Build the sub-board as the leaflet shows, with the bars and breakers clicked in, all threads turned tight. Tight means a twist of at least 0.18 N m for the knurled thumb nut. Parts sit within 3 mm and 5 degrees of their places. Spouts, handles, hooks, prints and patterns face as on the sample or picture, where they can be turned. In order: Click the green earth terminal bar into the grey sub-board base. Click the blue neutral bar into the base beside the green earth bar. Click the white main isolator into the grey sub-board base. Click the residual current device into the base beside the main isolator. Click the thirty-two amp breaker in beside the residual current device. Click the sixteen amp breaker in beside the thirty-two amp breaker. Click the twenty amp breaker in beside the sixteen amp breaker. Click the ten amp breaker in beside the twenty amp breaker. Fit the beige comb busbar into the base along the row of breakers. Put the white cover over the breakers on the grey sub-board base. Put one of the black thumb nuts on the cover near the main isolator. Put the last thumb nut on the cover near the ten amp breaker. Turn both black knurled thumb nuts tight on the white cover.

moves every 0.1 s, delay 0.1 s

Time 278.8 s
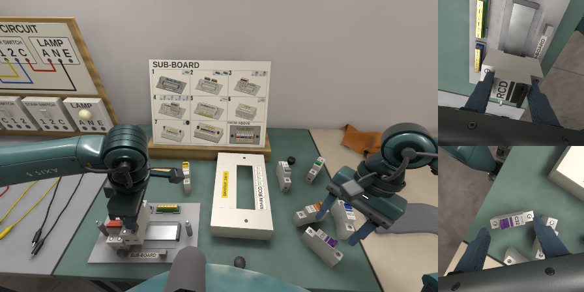C543 R561605297479596482433499575062e632539262 L450610306477597500503501400047e392553282 E493543

hold
hold
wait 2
R501508499 L496505500
R501517499 L492510501
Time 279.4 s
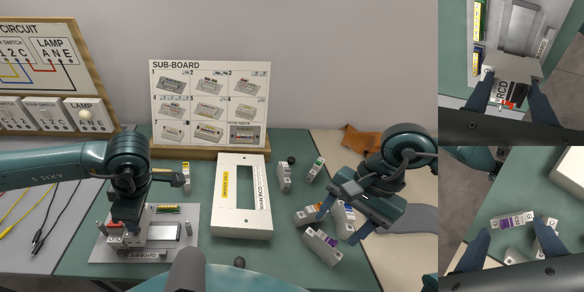C543 R561605297479596482433499575062e632539262 L450611306477597500503501400047e392553282 E493543

R501526499 L493513501
R501530500 L497513501
R501527500 L500514500
R500519500500500500460 L500515499
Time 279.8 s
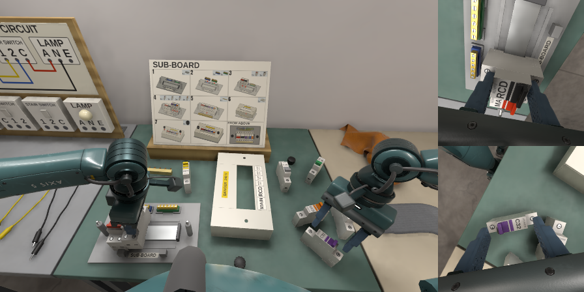C543 R562616297479596482433499575062e631539265 L448616306477597500503501400047e391556280 E493543

R500511500500501500460 L501514499
R500505501500500500460 L501517498
R500502501500500500460 L500518498
R500501501500500500490
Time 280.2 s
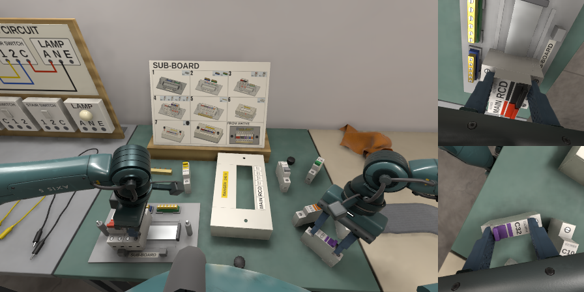C543 R562620297479596482434499575047e630540267 L448618307476597500503501400047e391557281 E493543

R500501501500500500490
R500501501500500500490
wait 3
L500512499
L500508499500501499512
L499504499
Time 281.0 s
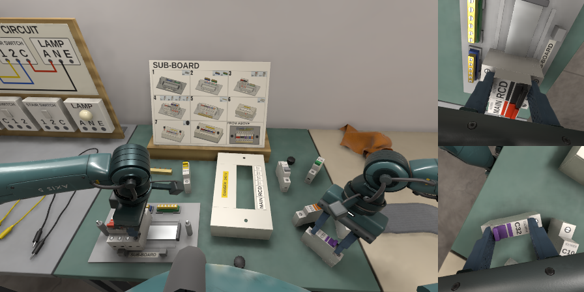C543 R562620297478596482434499575046e630540266 L448618307476597500503501400047e391557281 E493543

L499502499
L499498500
L500498500500500500500
hold
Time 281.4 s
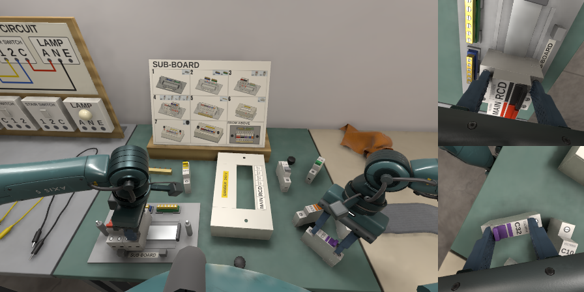C543 R562620297479596482434499575046e630540266 L448618306477597500502501400059e391557280 E493543

hold
hold
hold
R500489500 L499488501500502499500
R500475500 L497476502501507499500
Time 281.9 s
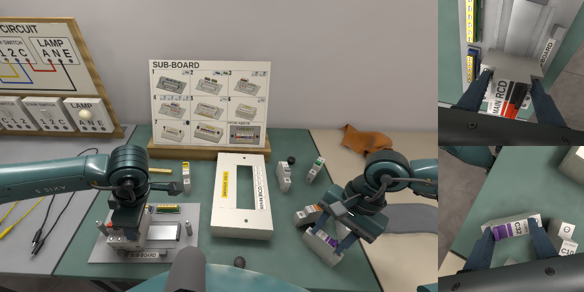C543 R562618297479596482434499575046e631540265 L447617306477597500501500400059e390556279 E493543

R499458500 L491470505502517498500
R498449500 L485472508502528497468
R494452504502501498500 L480479510502535498500e476479478
R486463510506503496500 L479488510502538499500
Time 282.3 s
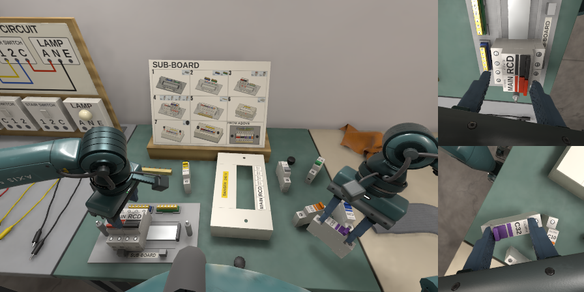C543 R561600297480597484434499575046e632538261 L442605309482598510467504406048e383548274 E493543

R470476520512507495500 L479495511501539501500
R454485527516511494500 L478499511501539503500
R443492530517513496500 L478501510501539505500
R439497528516513499500 L477502509500539507500
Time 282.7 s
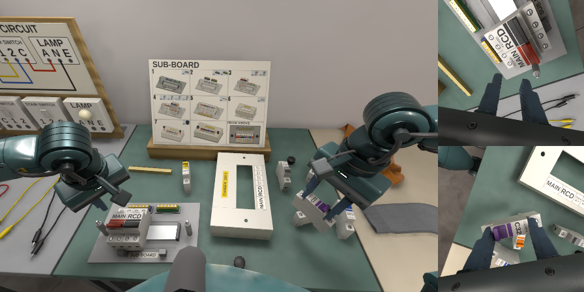C543 R545592307487599506444488582046e623530281 L433604313487597520422502438027e376545264 E493543

R436499523512513503500e450480561 L477502509499538508500
R434499519508513505500e445483555 L478502509499538509500
R433499514504513506500e441490548 L478501510499538510500
R432499509500513508500e440498540 L477502509498538510500
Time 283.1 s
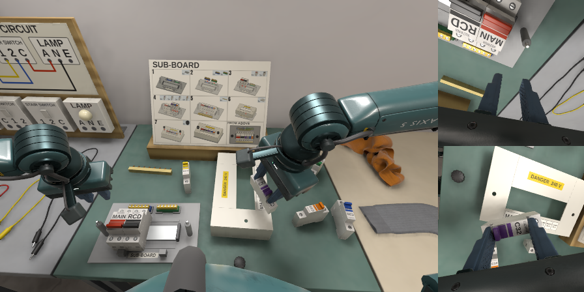C543 R518592314484597520461475589046e600524304 L423604317487596525401490487027e372543257 E493543

R432499505497512509500e442499532 L477501509497538511500
R432500500494511508500 L477502508496537511500
R432503495491511508500 L477501509496537512500
R433505491489511507500 L477501509496537512500
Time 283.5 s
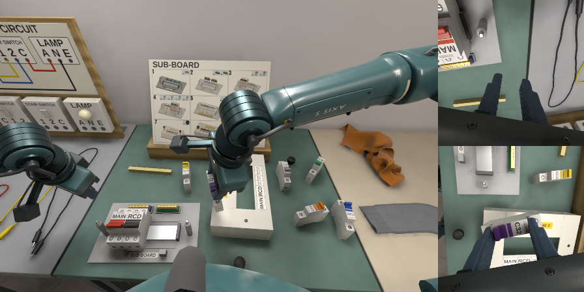C543 R490592314477596515479480596046e575525315 L414605320486595526411476540027e370542252 E493543

R435510487488511506500 L478501508496538512500e497493493
R437515484488510505500 L478502508496537512500e497494492
R445525483489509503500 L478501509496537512500
R457533486492507502500 L477502509496537512500
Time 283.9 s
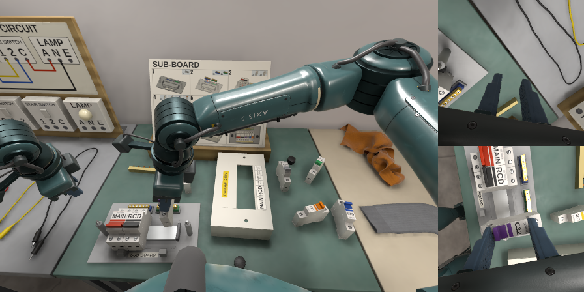C543 R465598307473596503494495600046e552533319 L404605324484595528449468580027e369540249 E493543

R474534491495505501500 L477501509496537512500
R489529497 L479501508496536511500
R498518500 L482501507497530510500
L487501505499523507500
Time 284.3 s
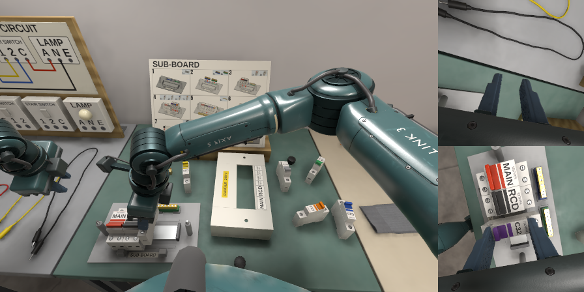C543 R457609304472596499498500600046e545541318 L395606327484594530498469595027e368540246 E493543

L493500503499513504500
hold
L500500500500501501500
hold
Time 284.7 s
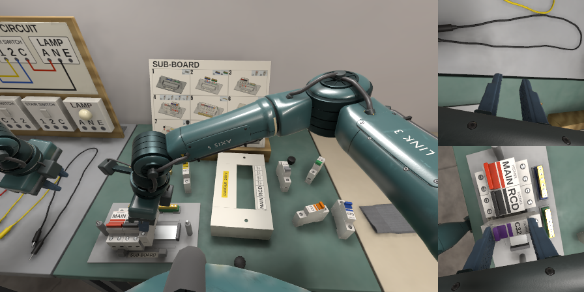C543 R458610304472596499498500600046e545541318 L393606327484594531510470595027e368540245 E493543

hold
R496506501
R493512501e493503499
R494515500 Le500498500
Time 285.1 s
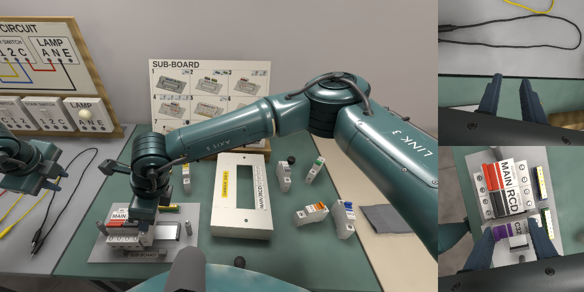C543 R456612305472596499498500600046e543541318 L393606327484593532511470595027e368540245 E493543

R497514500
R500514500
R501516499
R501515499
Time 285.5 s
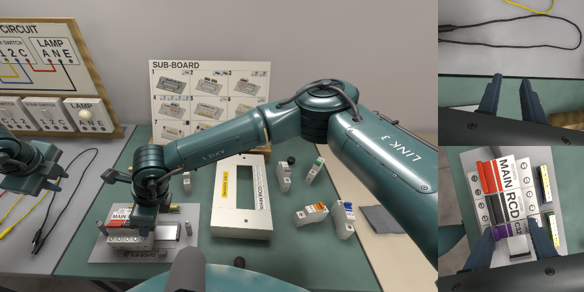C543 R455617305472596499498500600046e542544317 L393606327484593532511470595027e368540245 E493543

R501520499
R501521499
hold
hold
R501514499
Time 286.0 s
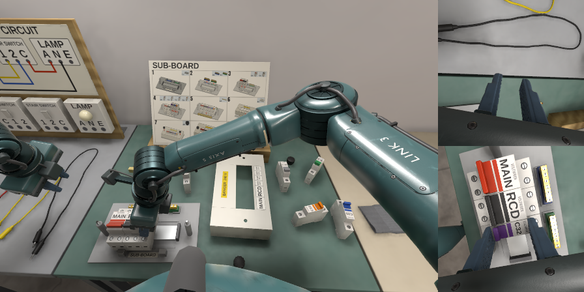C543 R455618305471596500498500600046e541545318 L393606328483593532511470595027e368540246 E493543

R501509499499500499512
R500505500
R499501500
hold
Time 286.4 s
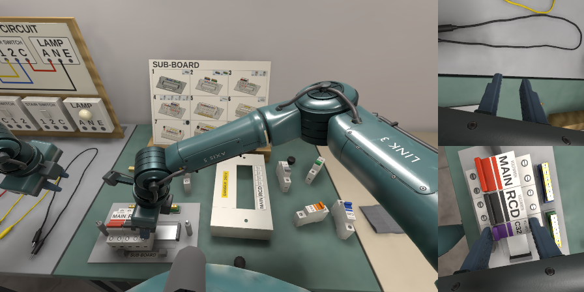C543 R456618304472596499498501600058e542545317 L393606327484593532511470595027e368540245 E493543

hold
hold
hold
hold
R502488501501500500500
